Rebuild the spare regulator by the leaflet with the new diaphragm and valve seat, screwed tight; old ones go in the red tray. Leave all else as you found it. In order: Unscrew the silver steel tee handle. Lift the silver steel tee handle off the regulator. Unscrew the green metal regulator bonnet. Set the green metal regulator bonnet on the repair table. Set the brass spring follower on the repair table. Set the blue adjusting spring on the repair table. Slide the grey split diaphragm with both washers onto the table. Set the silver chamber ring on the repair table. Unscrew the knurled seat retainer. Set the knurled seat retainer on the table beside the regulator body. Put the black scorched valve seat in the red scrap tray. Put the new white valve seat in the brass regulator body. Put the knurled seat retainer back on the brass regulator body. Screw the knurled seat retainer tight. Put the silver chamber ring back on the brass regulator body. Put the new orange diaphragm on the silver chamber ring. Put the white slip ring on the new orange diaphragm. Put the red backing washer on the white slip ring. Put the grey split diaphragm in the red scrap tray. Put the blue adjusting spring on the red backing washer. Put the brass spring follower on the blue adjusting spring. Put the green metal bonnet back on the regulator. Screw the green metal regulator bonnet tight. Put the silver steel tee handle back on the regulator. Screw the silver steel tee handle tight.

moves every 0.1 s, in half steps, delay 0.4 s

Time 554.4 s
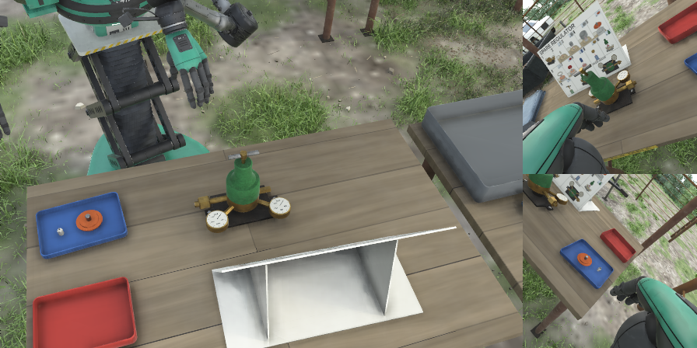C550 R359700456500600499553500415096t515488623i521606624m504606625r487607622l472604602e293634540 L463699482500600500446500584096t515512623i521394624m504394625r487393622l472396602e492703557

hold
Lm500502500
Li498500500m500519499r500511501l500502501
Li496500500m500544485r500542494l502524507
Li495500500m501554462r502563467l506554496
Lm502539457r503549448l507560468
Li498500500m502516470l505537455
Lm501504488l501510466
Lm500501494l500500486
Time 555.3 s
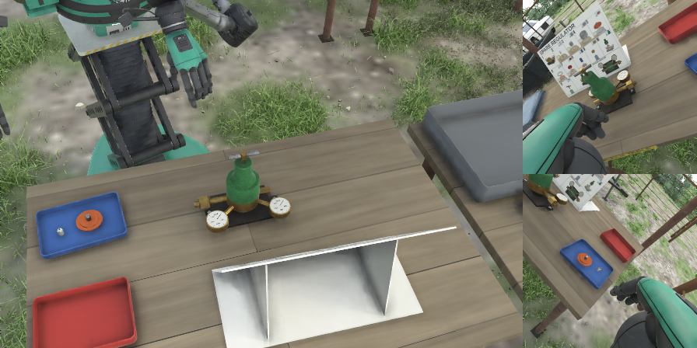C550 R359700456500600499553500415096t515488623i521606624m504606625r487607622l472604602e293634540 L463699482500600499446500584080t515512623i517394624m505440608r488439612l474425609e492703557

Lm500500496r500500498l500498495
Lm500500497r500499496l500499497
Ri501500500r500489501l500498501
Ri502500500m501500500r500458494l502476507 Lr500500498
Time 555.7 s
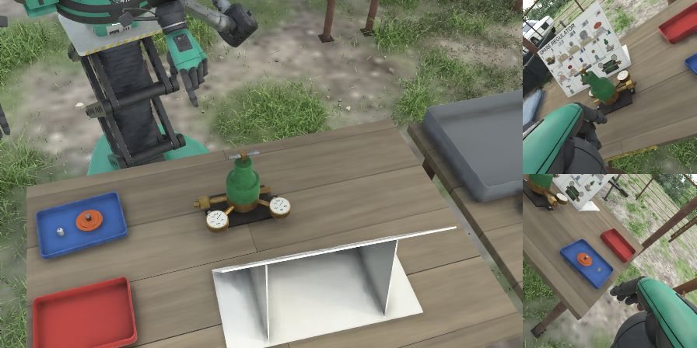C550 R359700456500600499553500415096t515488623i521606624m504606625r487607622l472604602e293634540 L463699482500600499446500584072t515512623i515395624m506456577r490460570l478462563e492703557

Ri502500500m502500500r502437467l506446496 Lr500500499
Rm502500500r503451448l507440468
Rr502479458l505463455
Rl501490466
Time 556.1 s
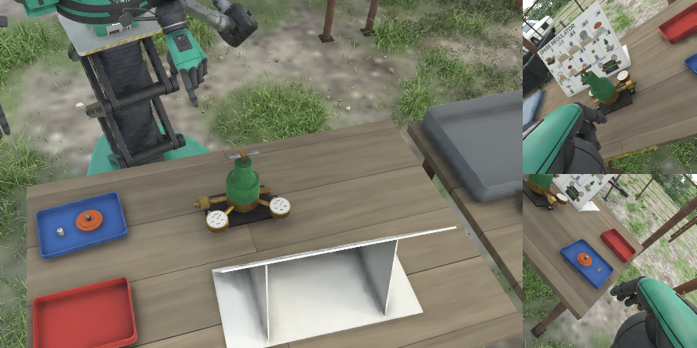C550 R359700456500600499553500415096t515488623i522605624m504606625r487588622l472597606e293634540 L463699482500600499446500584072t515512623i515394624m506456575r490460567l478461560e492703557

hold
Rr500500498l500502495
Rr500500498l500501497 L500492500t500494502i500505502
Rr500500498l501500498 L500478500t500489502i500510502e513474496
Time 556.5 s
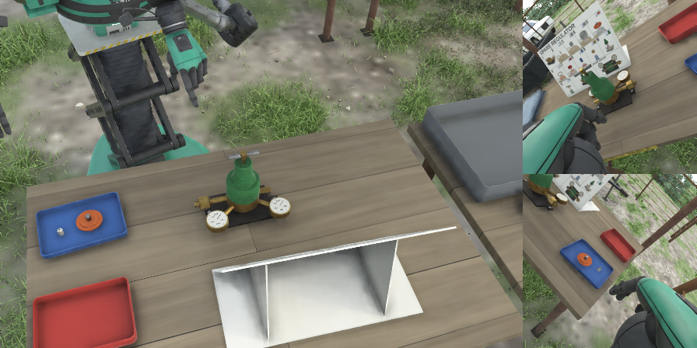C550 R359700456500600499553500415096t515488623i523606624m506606625r490540571l479538566e293634540 L463699482500600499446500584072t515512623i515394624m506456574r490460566l478461560e492703557

Rr500500498 L500462500t500487503i500513503m500500499r500500499l501500499e523450493
Rr500500498 L502450500t500499500i500502500m500500499r499500500l501500500e527436492
L500450500t500499500i500501500e522440491
Rr500501499 L500458500t500482501i500519501m500500498r500500498l500500499e513454494
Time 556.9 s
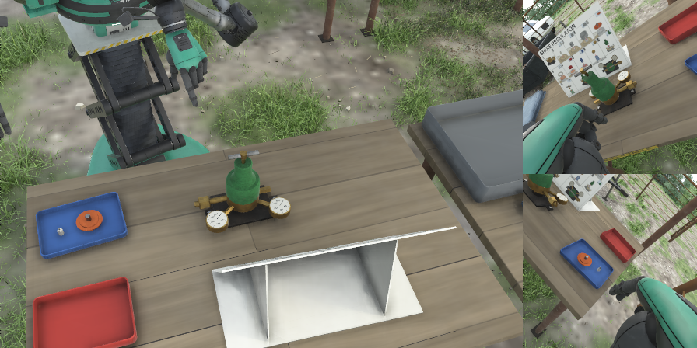C550 R359701456500600499553500415096t515488623i523606624m506606625r490540569l478539560e293634540 L463697482500600499446500584064t515507625i515400625m506456574r490460566l478461560e492701556

L500474502t500501499i500500499m500500501r501500500l500500499e507472497
Lt500498500i500502500m500500501
L500498500t501484499i501516499m500500498r500500498l500500498
Lt500504499i500495499m500500501r500500501l500500501
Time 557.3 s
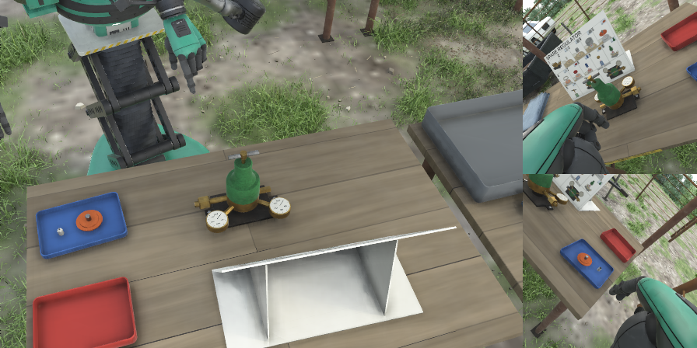C550 R359701456500600499553500415096t515488623i523606624m506606625r490540567l479539560e293634540 L463687482500600499446501584050t515498626i515410627m506456573r490460566l479461559e497689555

Lm500500501
B502502499
B506507496
B512514493
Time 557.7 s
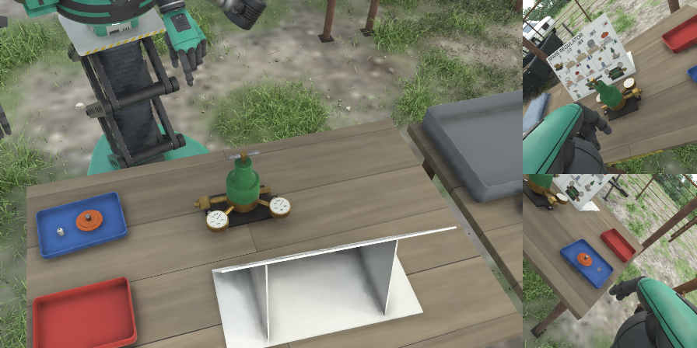C550 R359701456500600499553500415096t515488623i523606624m506606625r490540567l479539560e293634540 L463686482500600499446501584034t516488626i516420627m506456573r490460565l479461558e497687555

B517522490
B523529486
L508502501 B528534483
R504498501 B533539480
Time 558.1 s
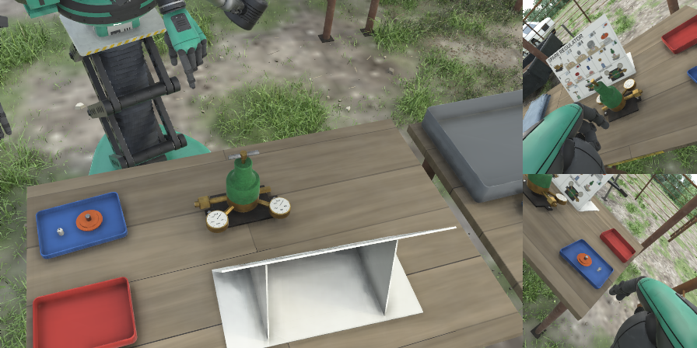C550 R360701456500600499552499414096t515488623i523606624m506606625r490540567l479539560e296634540 L465685481500600499447501585056t515501625i515405625m506456574r491460566l479461560e501687553

B537543478
B540547476
B541550475
B543551474
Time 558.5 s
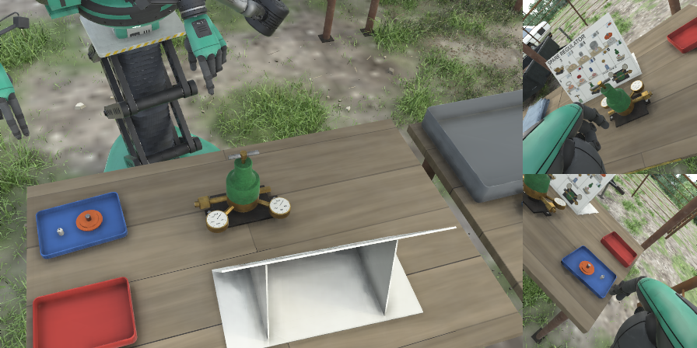C550 R373700455500600499548500412096t515488623i523606624m506606625r490540567l479539560e312634543 L478686476500600499452501588056t515501625i515405625m506456574r491460566l479461560e517687545

B543551474
B543550475
B541549476
B538546477
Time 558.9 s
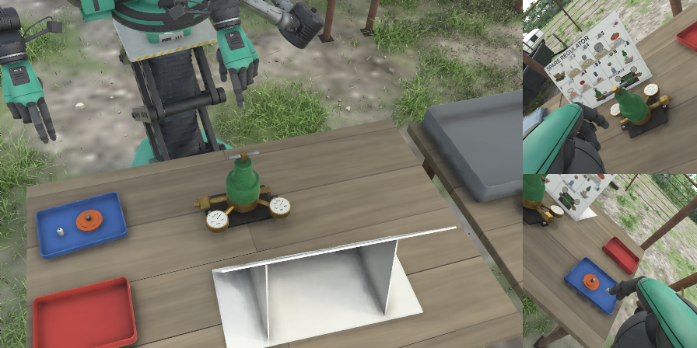C550 R390700453500600499541500409096t515488623i523606624m506606625r490540567l479539560e336634545 L497686465500600499458501591056t515501625i515405625m506456574r491460566l479461560e541687532

B535542478
B531537481
B526532484
B521526487
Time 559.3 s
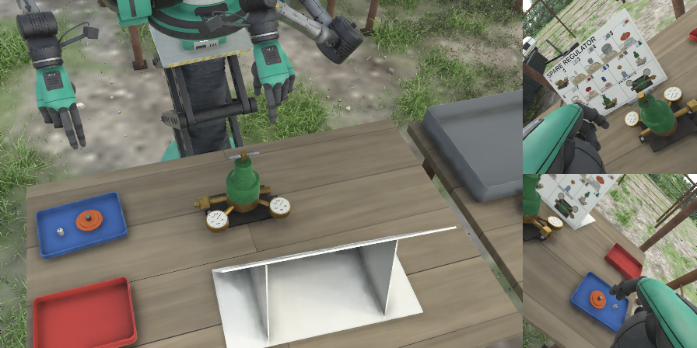C550 R408700449499600500534500406096t515488623i523606624m506606625r490540567l479539560e360634545 L515686453500600500465500594056t515501625i515405625m506456574r491460566l479461560e563687517

B516519491
B509511495
hold
hold
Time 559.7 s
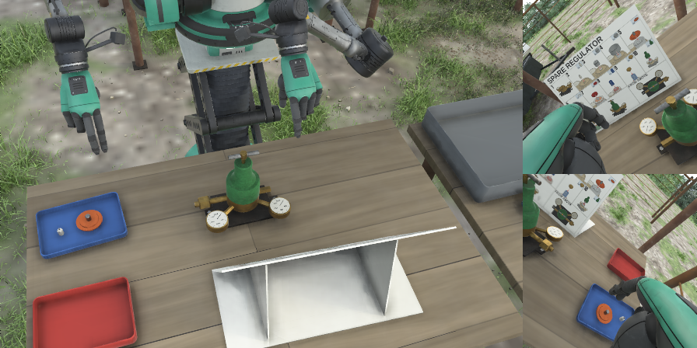C550 R419700446499600500529500404096t515488623i523606624m506606625r490540567l479539560e376634544 L527686445500600500470500595056t515501625i515405625m506456574r491460566l479461560e578687506

hold
hold
hold
R502482498t500503501i500494501m500497500 L496500497500514500500e512492504
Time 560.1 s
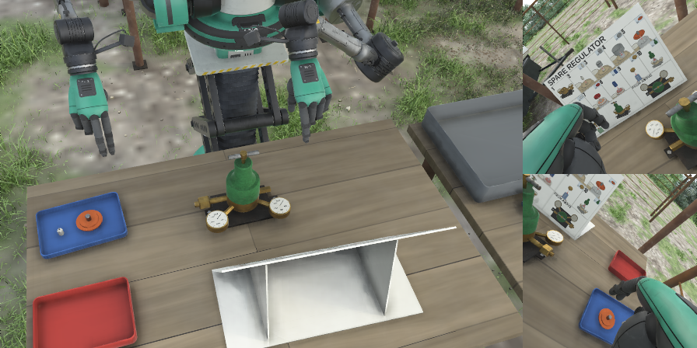C550 R421700446500600500528500404096t515488623i523606624m506606625r490540567l479539560e379634544 L528686444500600499471500596056t515501625i515405625m506456574r491460567l479461560e581687504

R500462498t500509501i500488501m500491500 L484498496500532500500e523480507
R501444480t500512501i500486501m500488500 L473498494500554500500e532472513
R506440456t500512500i501488500m500488500 L463500491500572502500e525486512
R513460427t500511500i501489500m500488500 L459500488500586502500
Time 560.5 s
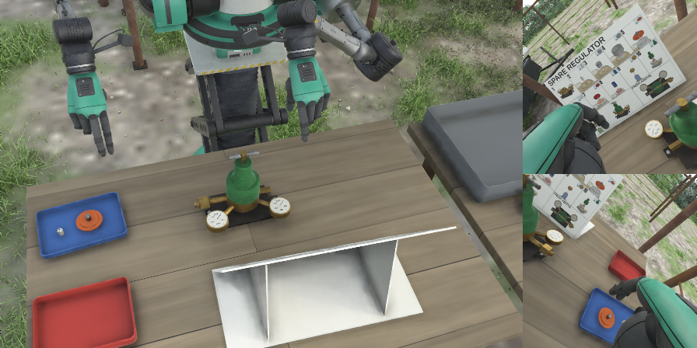C550 R421699445500600500528500404096t515488623i523604625m506606625r490540567l479539560e379634544 L528686443500600499475500597056t515501625i515405625m506456574r491460567l479461560e581687504

R517488413t500512500i500489500m500488500 L456500485502592502500
R513502425t500507500i500496500m500489500e499514421 L454498483500594502500
R507502451t500505500i500496500m500495500 L454498485500594502500
R503498476t500504500m500496500 L459498490500590502500
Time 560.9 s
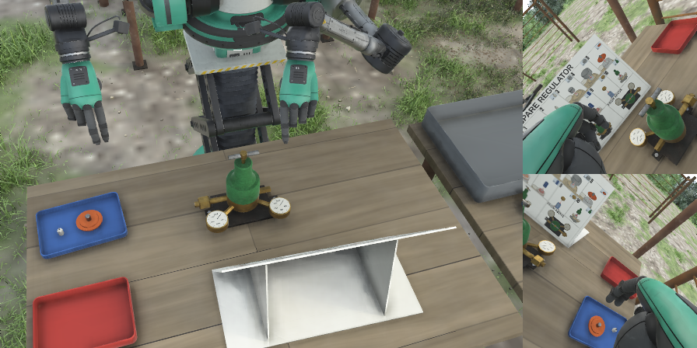C550 R422688437499600500529500404070t515503624i524586626m506590625r490540567l479539560e378636536 L521686442500600500524500597056t515501625i515405625m506456574r491460567l479461560e586684506

Rt500504500 L467500493499580504500
Rt500504500i500498500m500497500r500500499l500500499 L477508495497554504500
R500500502500500500500t500511499i499494499m500494499r500500497l500500498 L484518496498526502500
Rt500501500i500500499m500501500r500500499l500501500 L492516497500508500500
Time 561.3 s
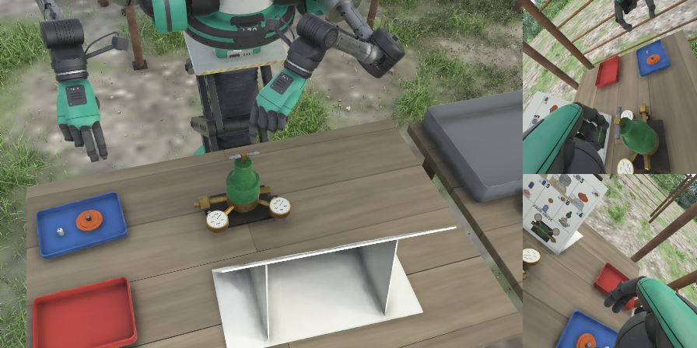C550 R424688425500600500529500404053t515512624i524579626m506580625r490540567l479539560e378638523 L511686439501600501580499559056t515501625i515405625m506456574r491460567l479461560e579683502

R500498500t500498500i500502500m500502500r500500501l500500501
hold
hold
Rt500499500 L494514497
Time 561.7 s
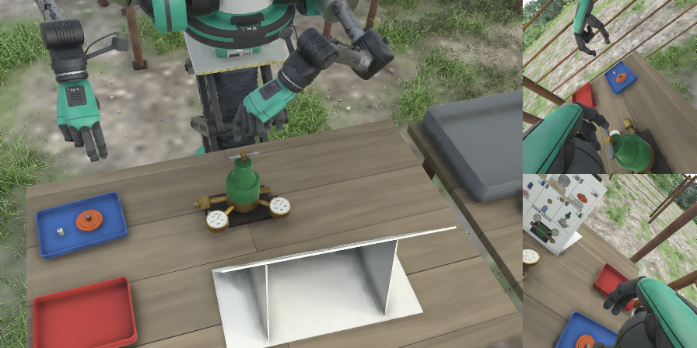C550 R424688425500600500529500404041t515520624i523575625m506576625r490540565l479539559e378638523 L507689437500600500593500537056t515501625i515405625m506456574r491460567l479461560e574684501

L489532494
L491540495
L498538498
L500524500
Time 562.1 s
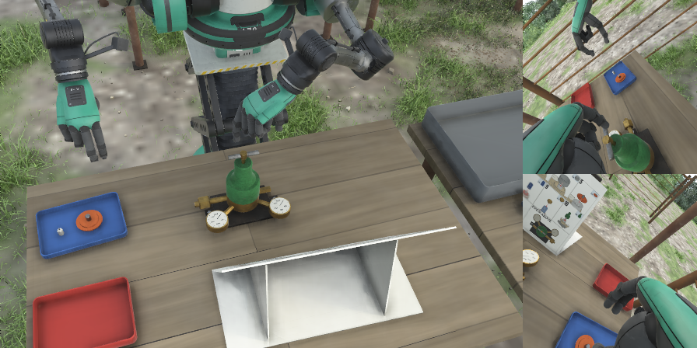C550 R424688425500600500529500404048t515515624i524579625m506579625r490540566l479539560e378638523 L507690437500600500593500537056t515501625i515405625m506456574r491460567l479461560e574684501

hold
hold
hold
hold
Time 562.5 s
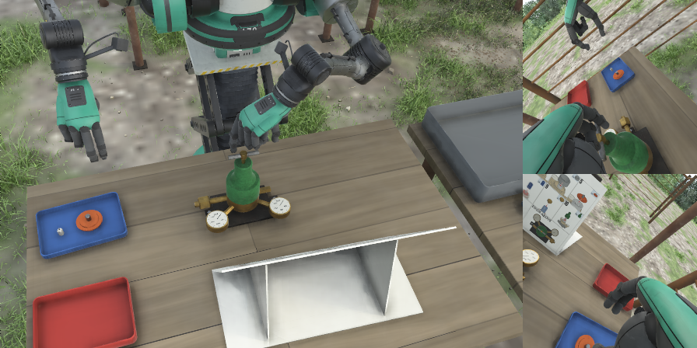C550 R424688425500600500529500404048t515515624i524579625m506579625r490540566l479539560e378638523 L506697436500600500593500537056t515501625i515405625m506456574r491460567l479461560e574688501

L499498496
L495498491
L496500487
L496500483
L499500480
L503498476
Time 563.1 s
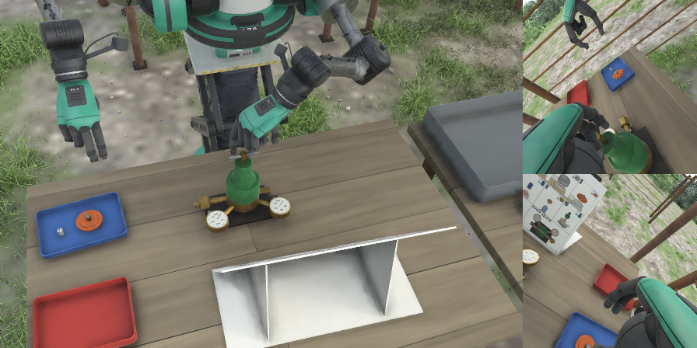C550 R424688425500600500529500404048t515515624i524579625m506579625r490540566l479539560e378638523 L505697436500600500593500537056t515501625i515405625m506456574r491460567l479461560e573688501

L514498470
L527500466i495496499
L544500472i493496499
L556500490i494498499
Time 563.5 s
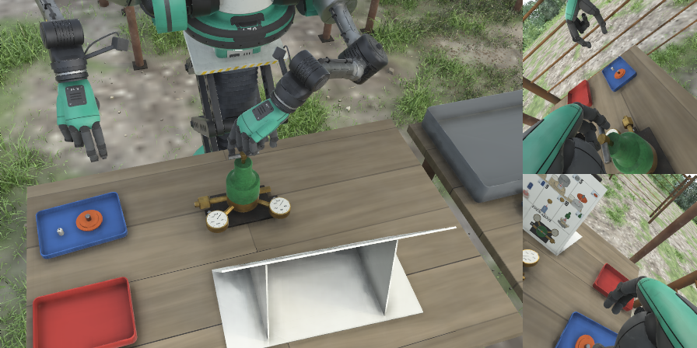C550 R424688425500600500529500404048t515515624i524579625m506579625r490540566l479539560e378638523 L505697433500600500593500536055t515501625i518408626m506456574r491460567l479461560e570686500

L550500519i497500500
L532498541i499503500
L507498551
L483498550i501505501
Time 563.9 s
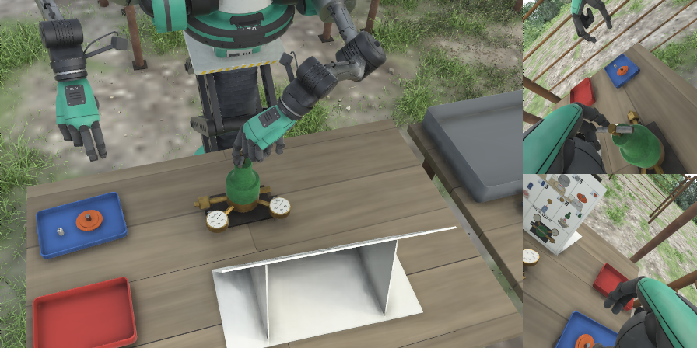C550 R424688425500600500529500404048t515515624i524579625m506579625r490540566l479539560e378638523 L511697428500600500593500536058t515501625i515402625m506456574r491460567l479461560e572685500

L461498533i502504501
L448500511i503502501e481494489
L450498483
L463498460i502497500
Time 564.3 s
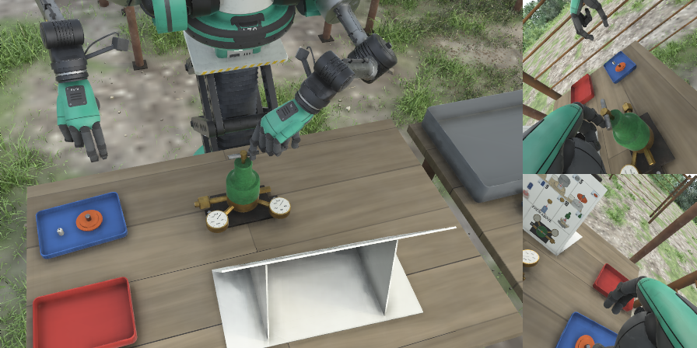C550 R424688425500600500529500404048t515515624i524579625m506579625r490540566l479539560e378638523 L516697436500600499593500537057t515501625i511403624m506456574r491460567l479461560e579690504

L489498452i501494500
L517500452i501494499
L539498465i500496499
L550498487i499498499
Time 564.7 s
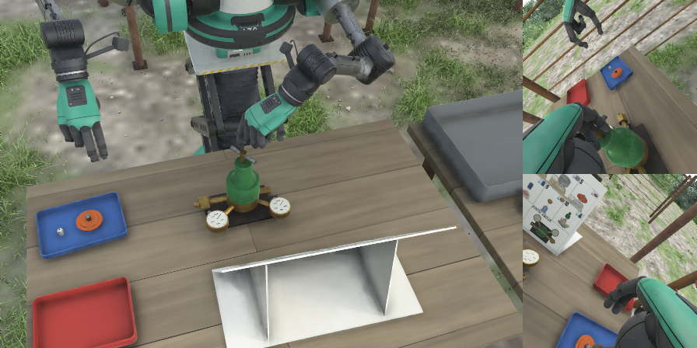C550 R424688425500600500529500404048t515515624i524579625m506579625r490540566l479539560e378638523 L506697436500600500593500537054t515501625i515410626m506456574r491460567l479461560e572687501

L550498515i498500500
L539498538i498502500
L513500550i499505501
L487500551i500506501
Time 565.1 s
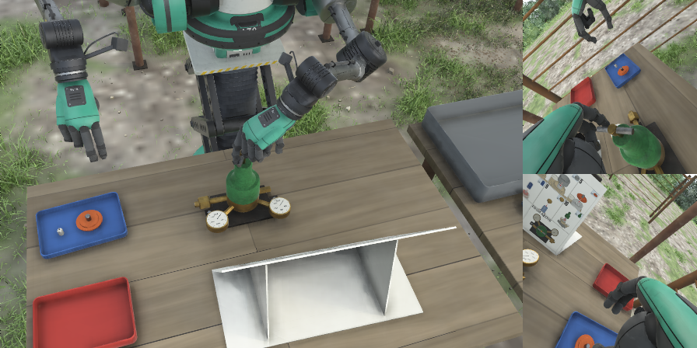C550 R424688425500600500529500404048t515515624i524579625m506579625r490540566l479539560e378638523 L510697428500600500593500537058t515501625i517402625m506456574r491460567l479461560e571684500

L464498537i502505501
L449498515i502502501
L449498489i502499500
L460498466
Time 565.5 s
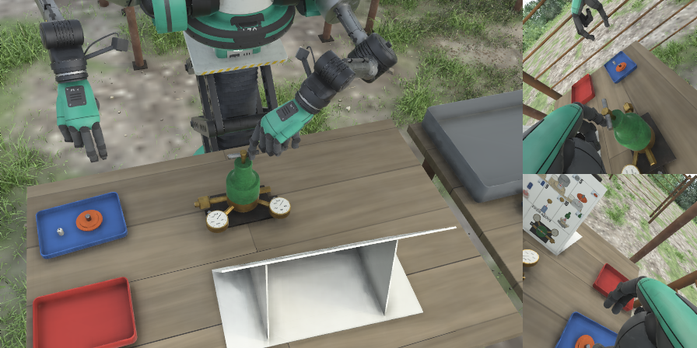C550 R424688425500600500529500404048t515515624i524579625m506579625r490540566l479539560e378638523 L516697435500600499593501537057t515501625i513402625m506456574r491460567l479461560e579689504

L485498451i501495499
L511500449i500495499
L536500463i499495499
L549498483i498497500
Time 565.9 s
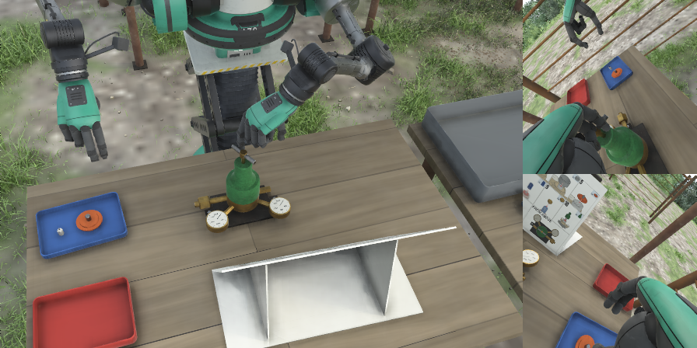C550 R424688425500600500529500404048t515515624i524579625m506579625r490540566l479539560e378638523 L507697436500600500593500537054t515501625i516410626m506456574r491460567l479461560e572687501

L551498509
L541498534i498502500e547514521
L517500549i499505501
L493498551i500506501
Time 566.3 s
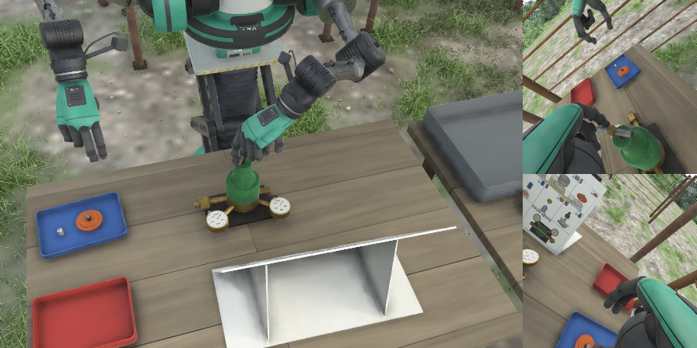C550 R424688425500600500529500404048t515515624i524579625m506579625r490540566l479539560e378638523 L510697428500600500593500537057t515501625i517402625m506456574r491460567l479461560e571684500

L468498540i501505501
L450498521i502503501
L446500494i502500500
L456498469i502498500
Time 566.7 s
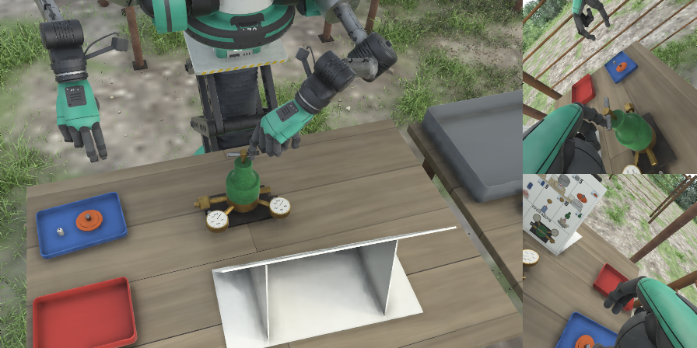C550 R424688425500600500529500404048t515515624i524579625m506579625r490540566l479539560e378638523 L516696435500600499593500537057t515501625i513402625m506456574r491460567l479461560e579688504

L481498453i501495499
L505498448i500494499
L532498460i499494499
L548500479
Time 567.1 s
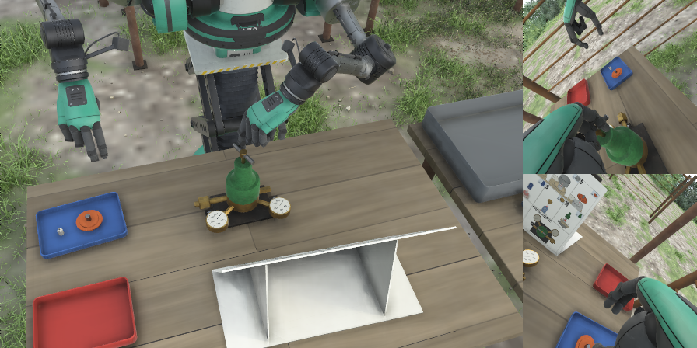C550 R424688425500600500529500404048t515515624i524579625m506579625r490540566l479539560e378638523 L507696437500600500593500537053t515501625i515410626m506456574r491460567l479461560e573687501

L552500505
L544498529i499502500
L524498546i499504500
L498498552i500505501
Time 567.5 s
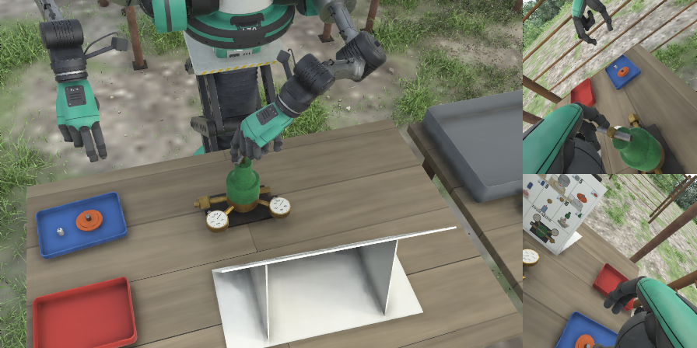C550 R424688425500600500529500404048t515515624i524579625m506579625r490540566l479539560e378638523 L509696428500600501593500537057t515501625i516402625m506456574r491460567l479461560e571684499

L472498542i501505501
L456498528
L452500509i502500500
L463500493
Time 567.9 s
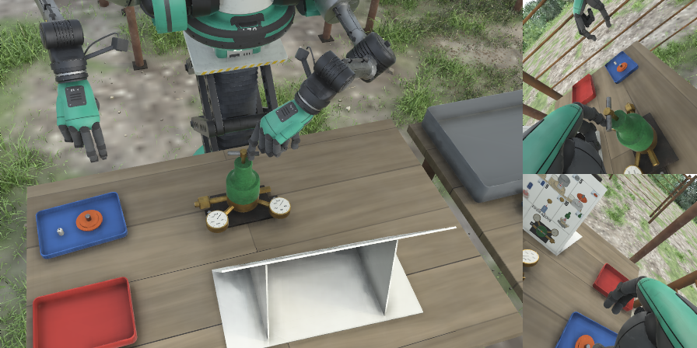C550 R424688425500600500529500404048t515515624i524579625m506579625r490540566l479539560e378638523 L516696434500600499593500537058t515501625i514402624m506456574r491460567l479461560e578688504

L477498489i501497500
L489498490i500496500
L495498495i500495500
hold
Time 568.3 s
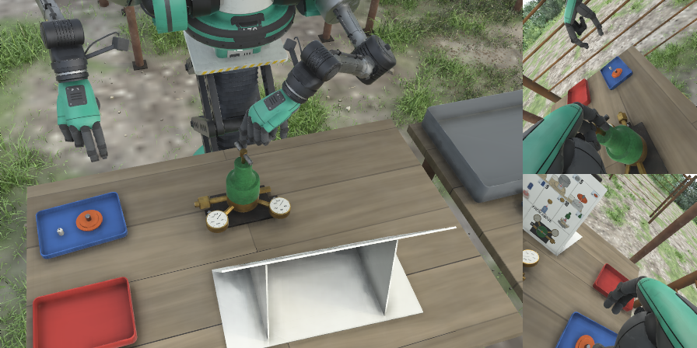C550 R424688425500600500529500404048t515515624i524579625m506579625r490540566l479539560e378638523 L508696439500600500593500537054t515501625i515409626m506456574r491460567l479461560e575689502

Li499496499
hold
L498500500
L489500505i499498499
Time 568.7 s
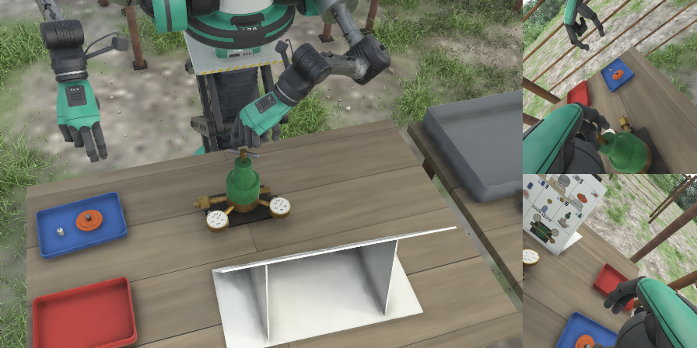C550 R424688425500600500529500404048t515515624i524579625m506579625r490540566l479539560e378638523 L506696437500600500593500537056t515501625i516406626m506456574r491460567l479461560e573688501

L478498511500502500500
L475498502500516500500i499500500
L477498489500530500500i500501501
L484498473500544500500i501502501
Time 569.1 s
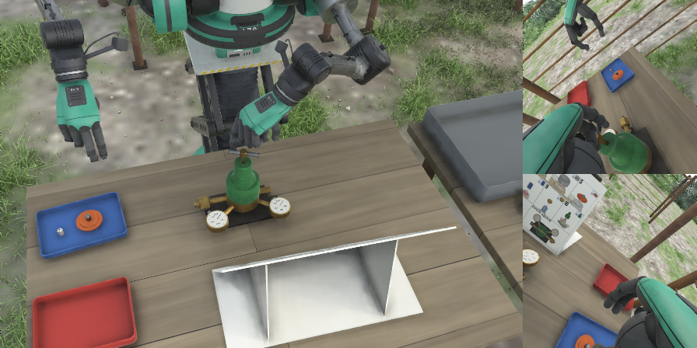C550 R424688425500600500529500404048t515515624i524579625m506579625r490540566l479539560e378638523 L505696437500600500593500537056t515501625i515404625m506456574r491460567l479461560e573688501

L491500462500552500500i501502500e445442476
L496500461500550500500i500501500e444428482
L499498467498540500500e441430485
L501498482498524500500e462456497
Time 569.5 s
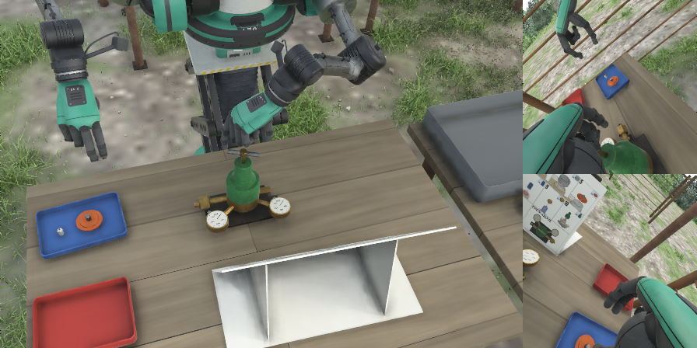C550 R424688425500600500529500404048t515515624i524579625m506579625r490540566l479539560e378638523 L500696436500600500598500522057t515501625i515403625m506456574r491460567l479461560e566684498

hold
hold
hold
Lt500498500i500502500
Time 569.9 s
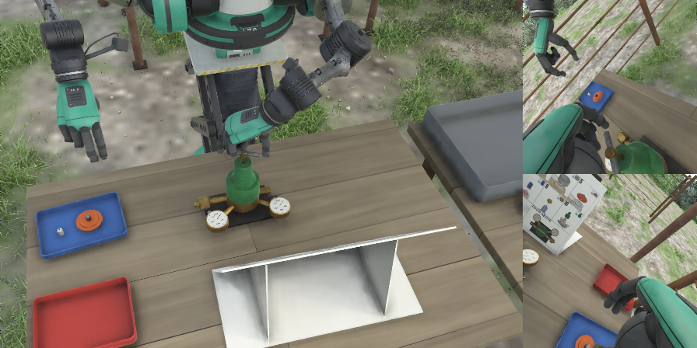C550 R424688425500600500529500404048t515515624i524579625m506579625r490540566l479539560e378638523 L499696429500600500599500488056t515501625i515405626m506456574r491460567l479461560e554671495

L500498500t500496500i500504500
Lt500496500i500504500
Lt500496500i500504500
Lt500496500i500504500
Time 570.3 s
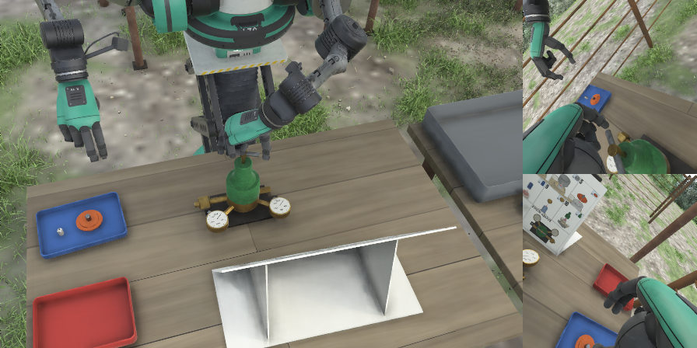C550 R424688425500600500529500404048t515515624i524579625m506579625r490540566l479539560e378638523 L500696429500600500599500487056t515501625i515405626m506456574r491460567l479461560e554671495

Lt500496500i500504500
Lt500496500i500504500
Lt500496500i500504500
Lt499500500i500501500
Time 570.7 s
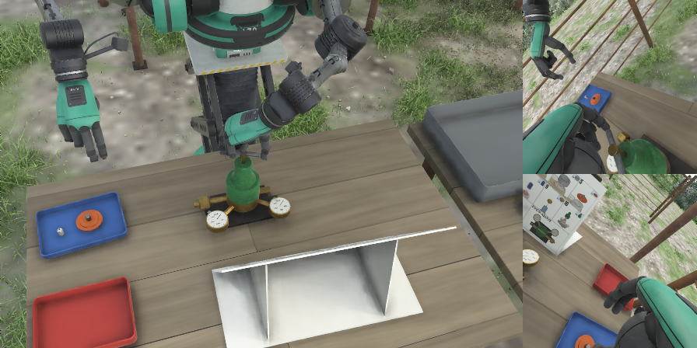C550 R424688425500600500529500404048t515515624i524579625m506579625r490540566l479539560e378638523 L500696429500600500599500487046t515495625i515412626m506456574r491460567l479461560e554671495

Lt500495500i500505500m500500499r500500499l500500499
Lt501490500i501510500m500500497r500500497l501500497
Lt501487500i501513500
Lm500500497r500500497l501499497
Lt500487499i501513499m500500497r499500497l501500497
Lm500500497l500500498
Lm500500497r500500497l500500498
hold
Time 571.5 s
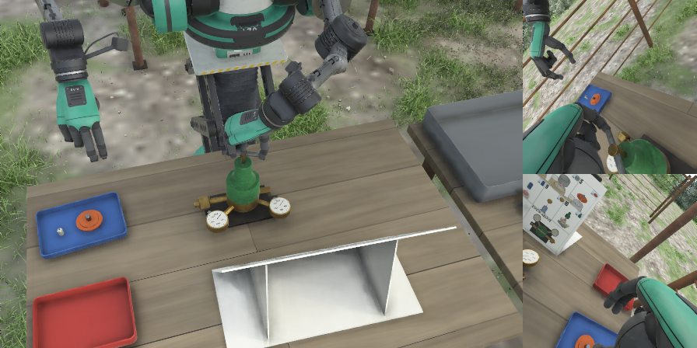C550 R424688425500600500529500404048t515515624i524579625m506579625r490540566l479539560e378638523 L500696428500600500599500487042t515492625i515414626m506456571r491460564l479461557e554671495

L500498500500498500500m500500497r500499497l500499498
L500498500500488500500
L500498502500476500500m500500497r500499498l500499498e540508506
L502500502500456500500
